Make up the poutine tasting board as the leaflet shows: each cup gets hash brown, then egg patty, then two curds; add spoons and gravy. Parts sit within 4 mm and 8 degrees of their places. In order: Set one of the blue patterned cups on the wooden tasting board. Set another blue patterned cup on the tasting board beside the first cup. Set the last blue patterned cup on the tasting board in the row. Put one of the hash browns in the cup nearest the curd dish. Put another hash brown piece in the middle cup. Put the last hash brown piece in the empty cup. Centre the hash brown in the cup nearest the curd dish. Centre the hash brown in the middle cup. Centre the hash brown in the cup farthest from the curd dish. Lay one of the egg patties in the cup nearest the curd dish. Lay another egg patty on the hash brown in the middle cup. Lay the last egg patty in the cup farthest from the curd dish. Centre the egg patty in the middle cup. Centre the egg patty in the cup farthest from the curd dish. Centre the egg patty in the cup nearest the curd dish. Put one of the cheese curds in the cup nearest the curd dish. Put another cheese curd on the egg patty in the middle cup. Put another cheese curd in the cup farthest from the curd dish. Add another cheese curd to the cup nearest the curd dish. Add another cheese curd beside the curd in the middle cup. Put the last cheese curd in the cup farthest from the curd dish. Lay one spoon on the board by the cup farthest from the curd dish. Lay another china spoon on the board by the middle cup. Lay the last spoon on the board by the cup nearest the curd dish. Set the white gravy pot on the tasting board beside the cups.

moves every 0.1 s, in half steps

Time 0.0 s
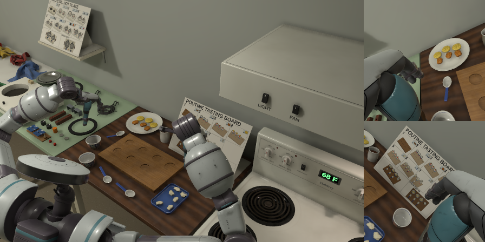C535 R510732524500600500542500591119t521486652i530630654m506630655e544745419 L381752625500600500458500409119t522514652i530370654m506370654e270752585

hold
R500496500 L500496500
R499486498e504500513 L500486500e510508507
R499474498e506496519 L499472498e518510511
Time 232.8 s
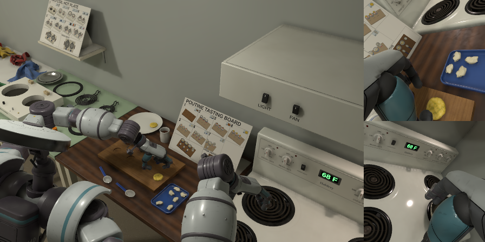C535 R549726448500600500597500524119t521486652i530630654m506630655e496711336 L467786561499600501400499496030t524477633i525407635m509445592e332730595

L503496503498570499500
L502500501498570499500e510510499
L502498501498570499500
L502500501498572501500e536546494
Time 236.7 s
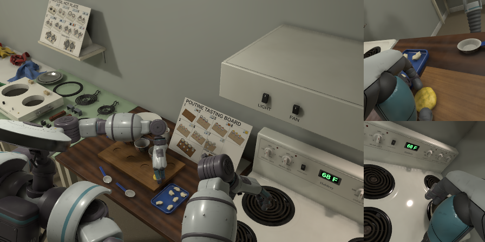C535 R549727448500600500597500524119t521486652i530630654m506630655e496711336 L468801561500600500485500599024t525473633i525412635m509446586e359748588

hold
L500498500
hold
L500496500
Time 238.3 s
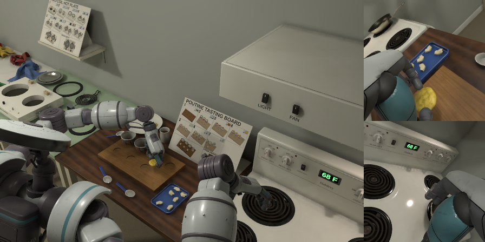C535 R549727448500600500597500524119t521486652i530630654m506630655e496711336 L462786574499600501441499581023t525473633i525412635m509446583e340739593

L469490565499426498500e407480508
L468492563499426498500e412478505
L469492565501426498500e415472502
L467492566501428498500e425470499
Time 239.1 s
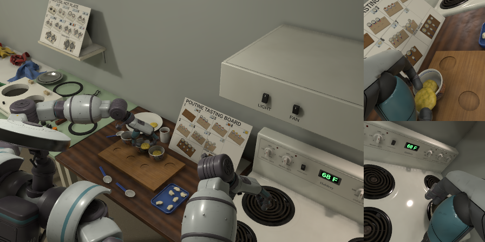C535 R549726448500600500597500524119t521486652i530630654m506630655e496711336 L449782601499600500401499484023t525473633i525412635m509446583e310727594

L470494561502430499500e474484497
L473492556502438499500e487488498
L478496546502448501500e496492499
L487496533502464501500e504494501
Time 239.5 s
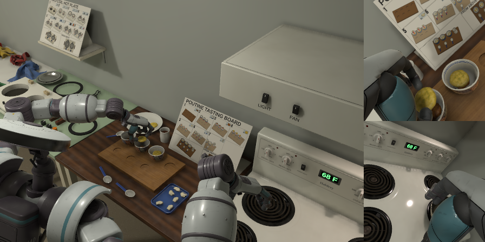C535 R549726448500600500597500524119t521486652i530630654m506630655e496711336 L443781612500600499416500445023t525473633i525412635m509446583e306724593

L493500519502478501500e502498501
hold
hold
hold
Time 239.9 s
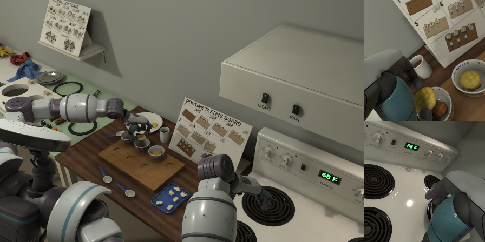C535 R549727448500600500597500524119t521486652i530630654m506630655e496711336 L442780615500600500425500434023t525473633i525412635m509446583e307724593

L498516499
L499530498
L499536498
L499528498
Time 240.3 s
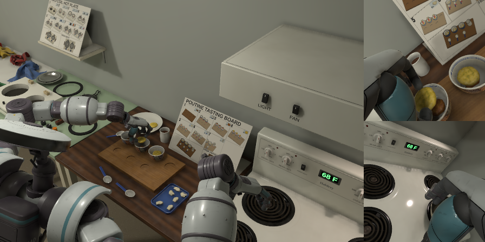C535 R549727448500600500597500524119t521486652i530630654m506630655e496711336 L442784615500600500425500434023t525473633i525412635m509446583e307726593

L498524499
L500518500
hold
hold
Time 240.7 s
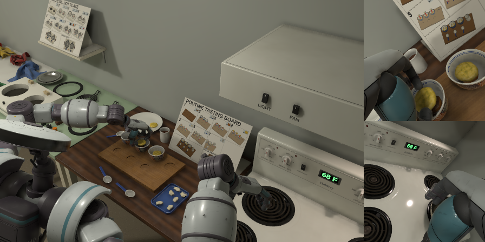C535 R549726448500600500597500524119t521486652i530630654m506630655e496711336 L442789615500600500425500434023t525473633i525412635m509446583e307729593

L500500500
hold
Lt499498499i501503499m500499499
Lt500499500i500501500m500499500
Lt500501500i500499500m500501500
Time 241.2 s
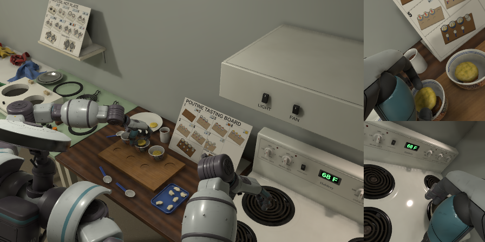C535 R549727448500600500597500524119t521486652i530630654m506630655e496711336 L442789615500600500425500434024t524473633i525411635m509445582e307729593

Lm500501501
Lt500502500i500498500
Lt500503500i499497500m500500504
Lt500502500i500497500m500500507
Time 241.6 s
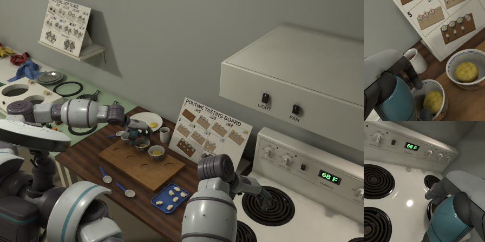C535 R549727448500600500597500524119t521486652i530630654m506630655e496711336 L442789615500600500425500434027t524475633i525409635m509446585e307729593

Lm500500507
Lm500499506
hold
hold
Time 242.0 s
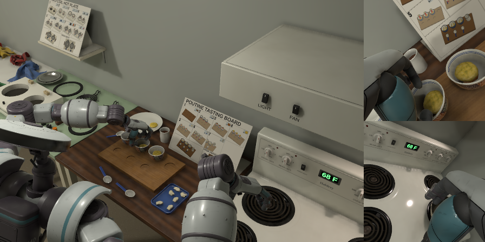C535 R549727448500600500597500524119t521486652i530630654m506630655e496711336 L442789615500600500425500434029t524476633i525408635m509446592e307729593

L500498500
L500490500
L500472500m499500501e498478501
L501454502
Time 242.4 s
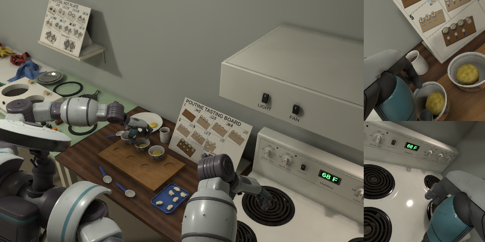C535 R549726448500600500597500524119t521486652i530630654m506630655e496711336 L442785615500600500425500434029t524476633i525408635m509445593e306727593

L503442518
L507450540
L516474577500498500500e524486503
L521508606e539502505
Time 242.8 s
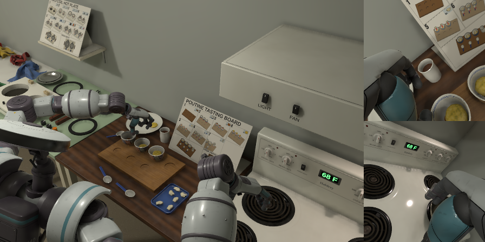C535 R549726448500600500597500524119t521486652i530630654m506630655e496711336 L444777627500600500425500434029t524476633i525408635m508445593e309722594

L524526624500498500500e545514506
L523534631502496499500e554520505
L523534631e564522504
L525532628e571522502
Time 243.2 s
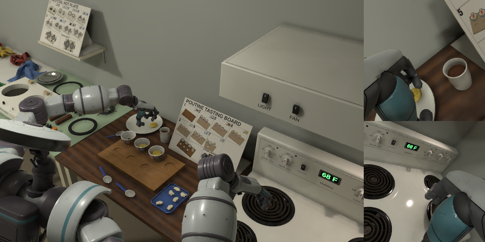C535 R549726448500600500597500524119t521486652i530630654m506630655e496711336 L448783651499600499426499433029t524476633i525408635m508445593e321726595

L523532620502496499500e577524499
L521532608e580524496
L516522583e563516494
L509516554
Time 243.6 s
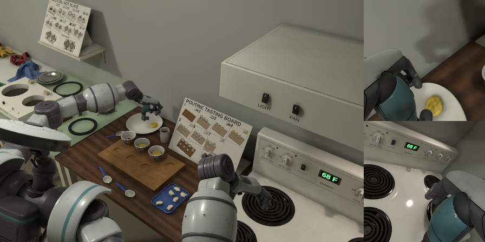C535 R549727448500600499597500524119t521486652i530630654m506630655e496711336 L453789675499600499427499432029t524476633i525408635m508445593e338730594

L503508526
hold
hold
hold
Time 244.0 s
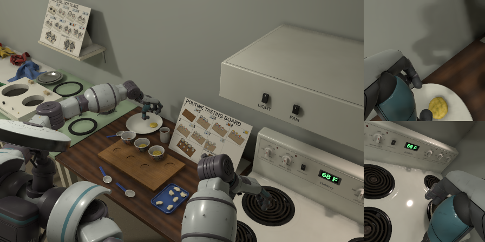C535 R549726448500600500597500524119t521486652i530630654m506630655e496711336 L453789677500600500427500431029t524476633i525408635m508445593e341731594

L501516502502500499500
L501532502502502499500
L501552502500506500500
L502558501500506500500
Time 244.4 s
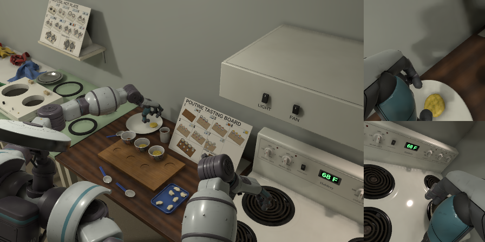C535 R549726448500600500597500524119t521486652i530630654m506630655e496711336 L453797677500600500425500433029t524476633i525408635m508445593e341734594

L502552499500504500500
L502534501502504499500
L500524500
L499520498
